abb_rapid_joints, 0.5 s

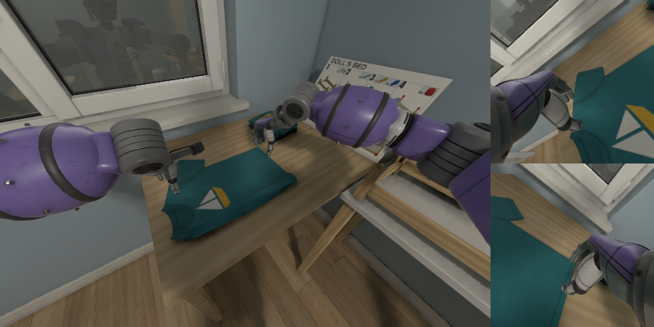R joints 112 46 -78 91 65 -59 28, 644 -171 842, 2 1 -100, 94 34 2, 50, tips 15 15 125, 21 79 125, 4 80 125, -12 80 122. L joints 115 40 -85 119 46 -96 95, 536 119 843, 1 0 -100, -94 -34 -1, 50, tips 15 -14 125, 21 -79 125, 4 -80 125, -13 -80 122. Torso joints 299. Base. Head -12 42. Camera 201 -17 1187, 72 -15 -67, -20 -98 0
T_ROB_R: MoveAbsJ [112.5,46.4,-78.1,91.2,64.8,-58.8,28.2], vmax, fine, tool0;
T_ROB_R: g_MoveTo 49.9;
T_ROB_R: Set_thumb [15.1,14.5,124.6];
T_ROB_R: Set_index [21.3,79.2,125.2];
T_ROB_R: Set_middle [3.5,79.7,125.1];
T_ROB_R: Set_ring [-12.3,79.6,121.8];
T_ROB_L: MoveAbsJ [115.2,40.4,-84.8,118.7,45.6,-96.5,94.6], vmax, fine, tool0;
T_ROB_L: g_MoveTo 49.7;
T_ROB_L: Set_thumb [14.9,-14.4,124.5];
T_ROB_L: Set_index [20.6,-78.7,125.1];
T_ROB_L: Set_middle [3.8,-79.5,125.2];
T_ROB_L: Set_ring [-12.6,-79.8,121.7];
Set_torso [299.3];
Set_base [0.0,0.0,0.0];
Set_head [-11.5,42.4];

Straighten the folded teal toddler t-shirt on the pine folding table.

T_ROB_R: MoveAbsJ [109.7,46.0,-78.5,90.2,62.6,-56.1,28.5], vmax, fine, tool0;
T_ROB_R: g_MoveTo 50.1;
T_ROB_R: Set_thumb [15.2,14.3,124.5];
T_ROB_R: Set_index [21.3,79.4,125.2];
T_ROB_R: Set_ring [-12.2,79.8,121.8];
T_ROB_L: MoveAbsJ [112.2,40.0,-86.6,117.7,41.2,-94.7,95.5], vmax, fine, tool0;
T_ROB_L: g_MoveTo 49.9;
T_ROB_L: Set_thumb [14.9,-14.2,124.5];
T_ROB_L: Set_index [20.5,-78.9,125.1];
T_ROB_L: Set_middle [3.9,-79.6,125.1];
T_ROB_L: Set_ring [-12.6,-80.0,121.7];
Set_base [0.1,0.2,0.0];
